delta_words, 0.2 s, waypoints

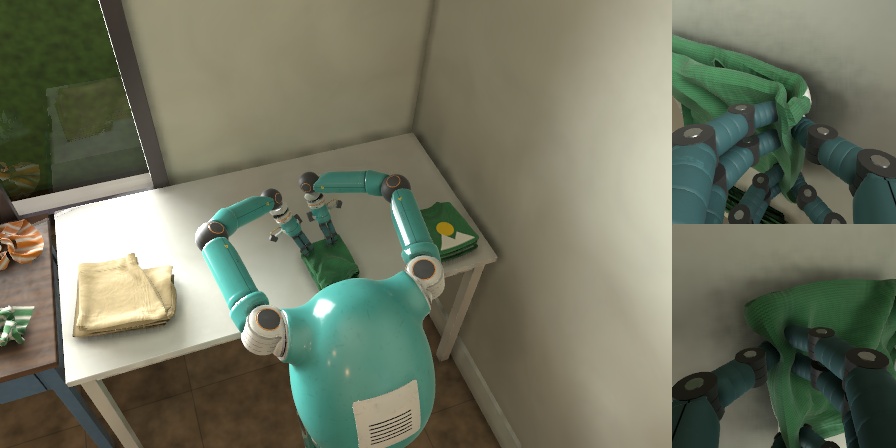R 35 1559 1264, 32 89 -31, 36 -42 -83, 1, tips 0 -9 145, 12 7 148, -12 9 147. L -43 1560 1221, 51 84 -21, -36 42 83, 4, tips 0 13 145, 12 -10 146, -12 -8 147. Base. Camera 1608, 3 76 65, 100 -4 0

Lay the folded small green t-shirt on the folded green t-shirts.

R right 3 up 16 near 3 tipaway 2 close 1t500528483i500475486m500475487 L right 1 up 16 near 4 tipaway 2 tipleft 1 close 4t500488495i500509497m500512495
